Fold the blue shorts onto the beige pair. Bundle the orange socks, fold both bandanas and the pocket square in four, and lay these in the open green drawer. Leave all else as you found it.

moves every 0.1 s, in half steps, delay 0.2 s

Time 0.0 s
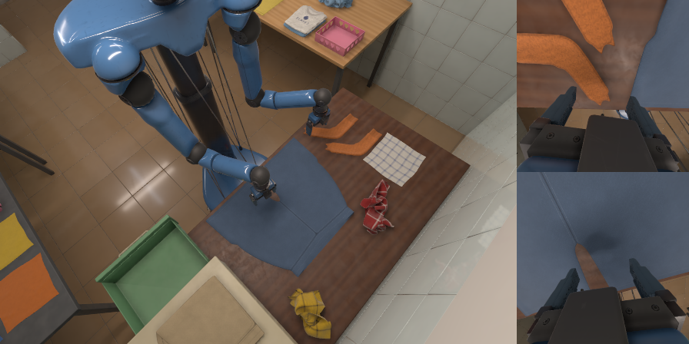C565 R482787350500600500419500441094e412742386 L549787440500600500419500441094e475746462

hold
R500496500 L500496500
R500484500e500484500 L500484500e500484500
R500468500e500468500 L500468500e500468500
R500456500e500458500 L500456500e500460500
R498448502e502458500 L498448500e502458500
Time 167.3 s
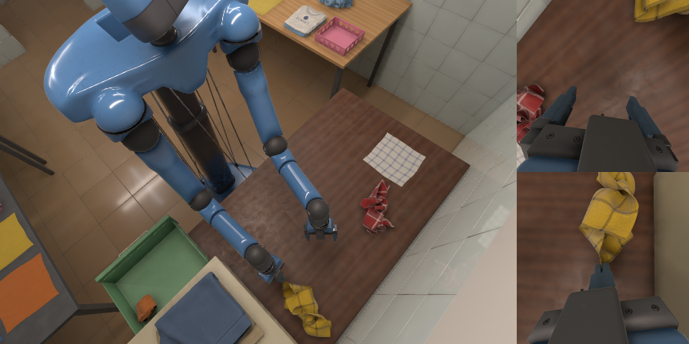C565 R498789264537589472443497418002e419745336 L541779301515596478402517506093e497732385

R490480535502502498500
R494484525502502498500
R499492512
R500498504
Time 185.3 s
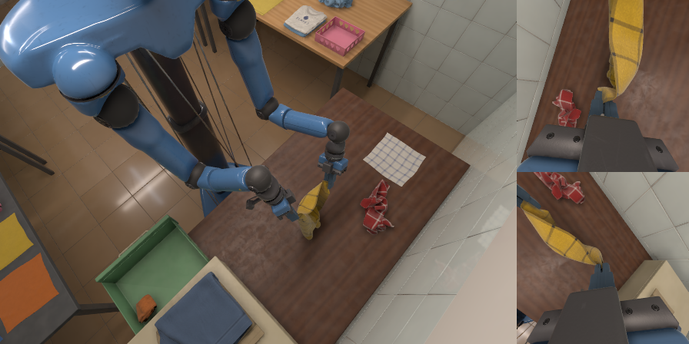C565 R511719304543586474526461412002e425713346 L549742343498587451425531558005e491716419

R500516466481478515500 L525456488504496478500
R502514468481476513500 L525456486504498478500
R504514468481476513500 L525458486503498480500
R506514470481478513500 L523462484503496480500
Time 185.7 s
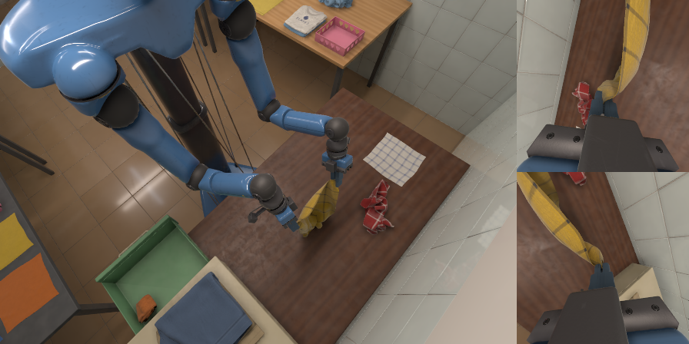C565 R512722297539587469546453425002e426712344 L555732341514588454430541558005e493714416

R506510477485482511500 L519470485503496484500
R503506486489486509500 L513480489501498488500
R501502492 L508490495
L502496498500500498500
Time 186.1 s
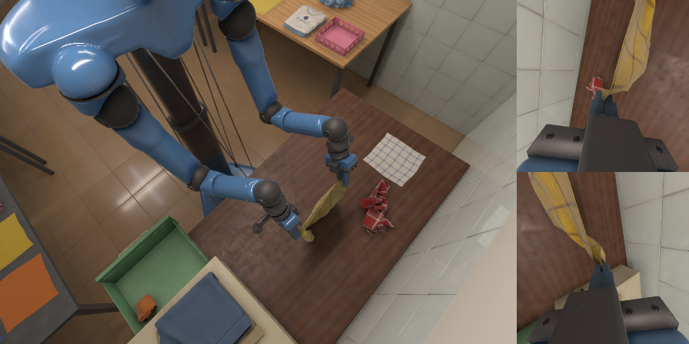C565 R513725292536587465560450438002e428711343 L559725338525586456434549557005e494713413

R500498502498500500500 L500498500
hold
hold
hold
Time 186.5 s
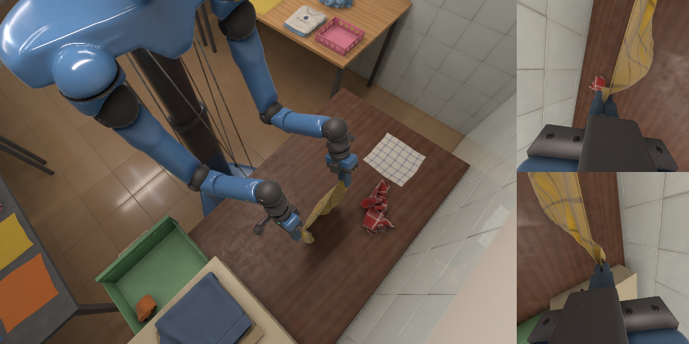C565 R513725291535586464561449439002e428711343 L559725337526586456434549557005e494713412

hold
hold
hold
hold
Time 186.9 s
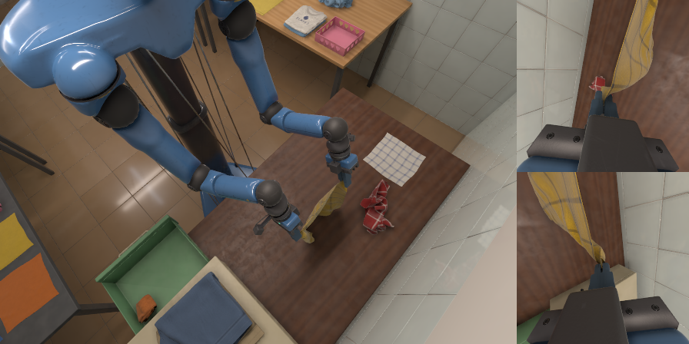C565 R513725291535586464561449439002e428711343 L559725337526586456434549557005e494713412

hold
hold
hold
hold
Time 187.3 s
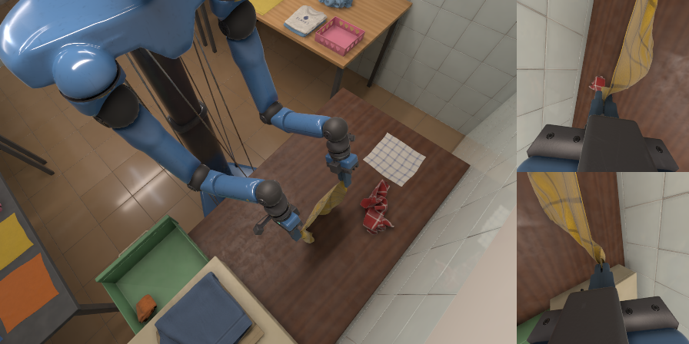C565 R513725291535586464561449439002e428711343 L559725337526586456434549557005e494713413

hold
hold
hold
hold
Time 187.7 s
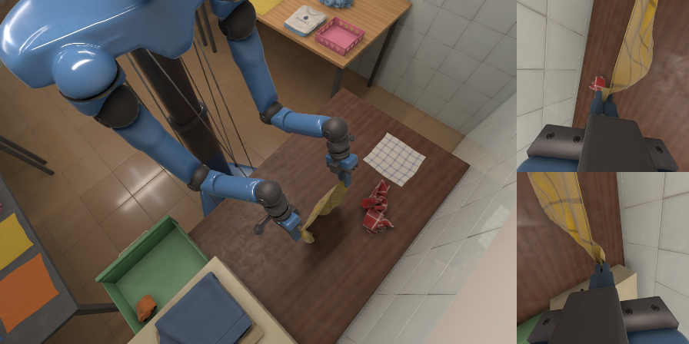C565 R513725291535586464561449439002e428711343 L559725337526586456434549557005e494713413

hold
hold
hold
hold
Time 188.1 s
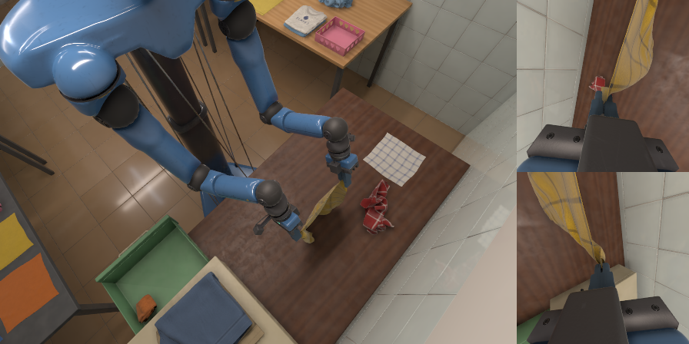C565 R513725291535586464561449439002e428711343 L559725337526586456434549557005e494713412

hold
hold
hold
hold
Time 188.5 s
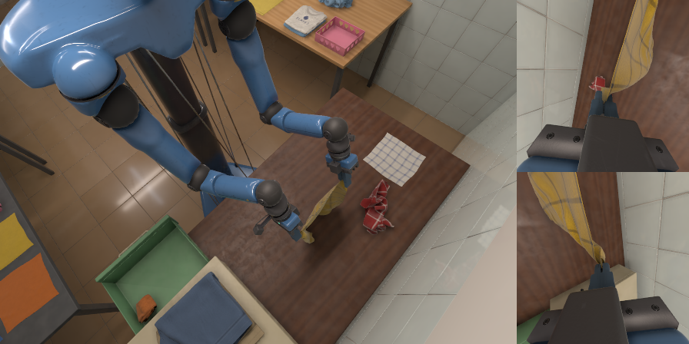C565 R513725291535586464561449439002e428711343 L559725337526586456434549557005e494713412

hold
hold
hold
hold
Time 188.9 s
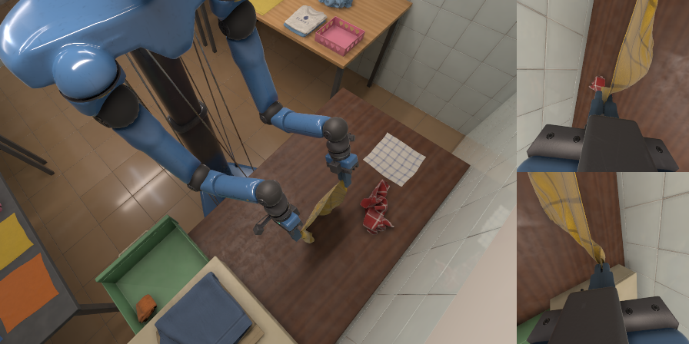C565 R513725291535586464561449439002e428711343 L559725337526586456434549557005e494713413

hold
hold
hold
hold
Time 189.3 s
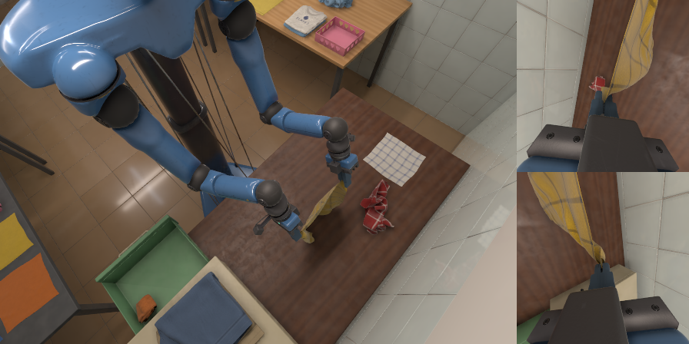C565 R513725291535586464561449439002e428711343 L559725337526586456434549557005e494713413

hold
hold
hold
hold
